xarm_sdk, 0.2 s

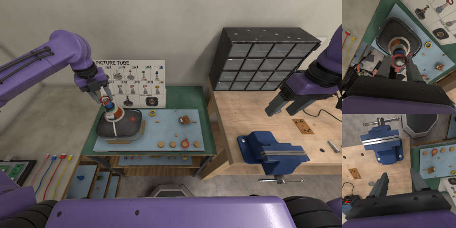R 351 -348 1098, 0 0 -100, -3 100 0, 60. L 488 279 1018, 0 0 -100, 46 -89 0, 42. Base. Camera 123 -1 1401, 58 -1 -81, -1 -100 0
right.set_servo_cartesian([351.2, -348.4, 1097.5, 179.8, 0.0, -178.0])
right.set_gripper_position(541)
left.set_servo_cartesian([488.0, 279.0, 1018.2, 179.9, 0.2, 27.3])
left.set_gripper_position(377)
base.move(0.0, 0.0, 0.0)

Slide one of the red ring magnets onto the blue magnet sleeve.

right.set_servo_cartesian([351.3, -348.4, 1097.7, 179.9, 0.0, -178.0])
left.set_servo_cartesian([488.1, 278.8, 1002.0, 179.8, 0.1, 27.3])
left.set_gripper_position(287)
base.move(-0.1, 0.0, 0.0)
